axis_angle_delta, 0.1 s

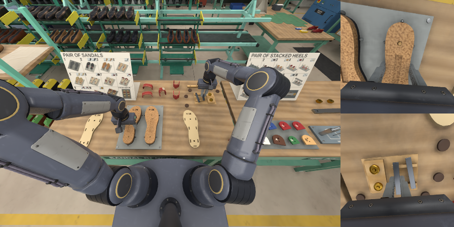R 596 -232 41, -1 -1 -100, 1 100 -1, 13. L 346 235 33, 1 1 -100, -4 100 1, 55. Base. Head 0 56. Camera 44 0 627, 56 0 -83, 0 -100 0

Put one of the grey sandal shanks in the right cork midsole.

right position: 0.0 0.0 2.1; rotation: -0.10 -0.90 -0.42 0.1; gripper: 0.0
left position: 0.0 0.0 0.0; gripper: 4.6
base: 0.0 0.0 0.0
